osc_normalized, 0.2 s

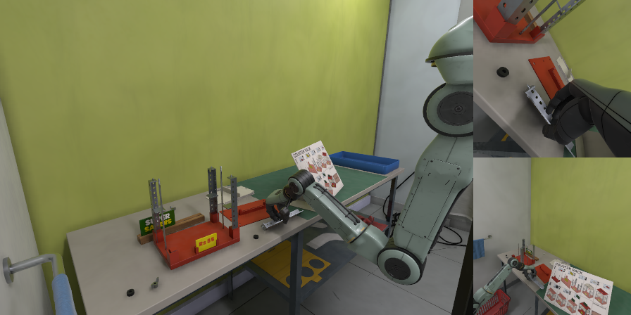R 458 -335 33, -18 -34 -92, 80 -60 6, 22, tips 19 35 149, 30 76 150, 8 77 150, -13 48 80. Base. Camera 447 618 528, 19 -95 -24, -98 -19 -2

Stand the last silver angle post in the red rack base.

[0.034, -0.026, -0.015, 0.000, 0.000, 0.000, 0.62, 0.000, 0.000, 0.000, 0.000, 0.000, 0.000, 0.000, 0.000, 0.000, 0.000, 0.000, 0.000, 0.000, 0.000, 0.000]
